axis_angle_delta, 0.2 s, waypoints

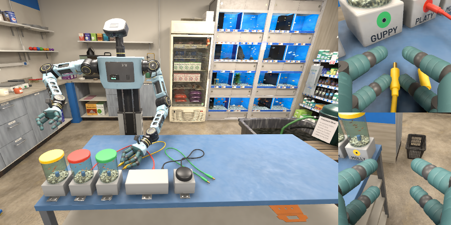R 502 -316 1042, 93 18 -33, 19 -98 0, 36, tips 19 -26 131, 19 26 131, -19 27 131, -19 -26 131. L 628 117 886, 76 -57 -32, -60 -80 0, 15, tips 19 16 131, 19 -15 131, -19 -11 129, -19 12 130. Base. Camera 1286 301 1411, -93 4 -35, 4 100 1

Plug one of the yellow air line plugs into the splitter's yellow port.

right position: 0.0 0.0 0.0; gripper: 3.6; thumb: 0.0 0.0 0.0; index: 0.0 0.0 0.0; middle: 0.0 0.0 0.0; ring: 0.0 -0.1 0.0
left position: 0.0 0.1 0.1; rotation: 0.99 -0.02 0.12 0.2; gripper: 1.5; thumb: 0.0 0.0 0.0; middle: 0.0 1.5 -0.7; ring: -0.1 -1.5 -0.7
base: 0.0 0.0 0.0
